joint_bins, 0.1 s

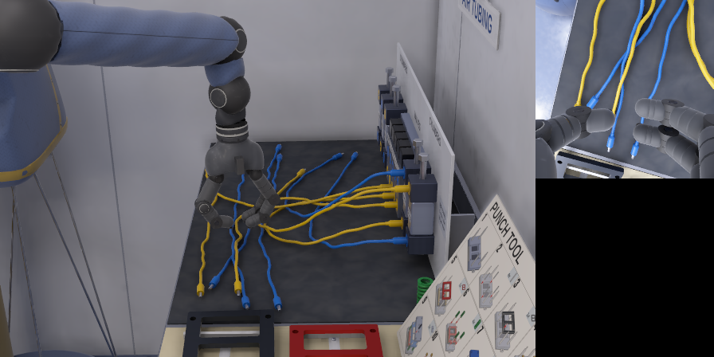R joints 119 57 -123 121 -76 6 132, 639 -383 106, 2 -4 -100, 95 32 1, 20, tips 0 -22 158, 15 20 160, -15 21 160. Torso joints 648. Base. Camera 774 -1792 821, -5 91 -40, 100 4 -3

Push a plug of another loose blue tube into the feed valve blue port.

127 123 131 130 128 130 121 34 128 128 128 128 128 128 128 128 128 128 128 128 128
